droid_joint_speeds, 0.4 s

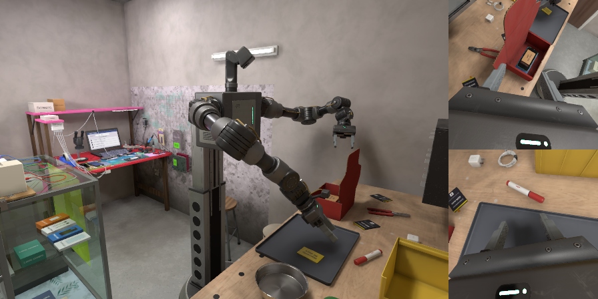R joints 83 35 -124 97 -13 -36 -65, 641 -200 74, 67 22 -71, 32 -95 1, 66. L joints 63 61 -42 94 -81 20 -131, 541 347 286, 20 -68 -70, -96 -29 0, 70. Torso joints 874. Base. Camera 824 -1093 571, -58 78 -23, 80 60 0

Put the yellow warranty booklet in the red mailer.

[-0.01, 0.32, -0.04, -0.09, 0.27, 0.79, -0.81, 0.31, -0.01, 0.00, 0.00, -0.01, 0.01, 0.00, -0.01, 0.36, 0.003, 0.000, 0.000, 0.000]
